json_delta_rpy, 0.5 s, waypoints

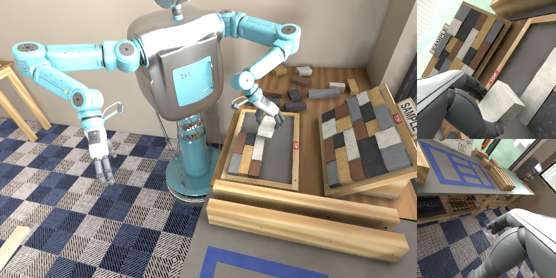R 380 -474 164, 0 -1 -100, 91 -42 0, 96, tips 15 -12 123, 21 106 124, 4 106 125. L 481 129 77, -10 17 -98, -87 -50 0, 49, tips 15 -15 124, 22 -79 125, 5 -80 125. Base. Camera 1007 -464 715, -64 37 -67, 57 81 -10

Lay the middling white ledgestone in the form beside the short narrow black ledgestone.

{"right": {"position": {"x": 0.4, "y": -0.6, "z": -0.7}, "rotation": {"roll": 0.1, "pitch": 0.0, "yaw": 0.0}}, "left": {"position": {"x": 0.4, "y": -0.8, "z": 1.2}, "rotation": {"roll": 0.1, "pitch": 0.0, "yaw": 0.0}, "grip": 0.36, "thumb": {"thumb_x": 2.0, "thumb_y": -29.0, "thumb_z": -7.0}, "index": {"index_x": -0.9, "index_y": 19.8, "index_z": -3.9}, "middle": {"middle_x": 0.1, "middle_y": 12.1, "middle_z": -3.0}}, "base": {"forward": -62.2, "left": -89.2, "turn_left": 8.2}}
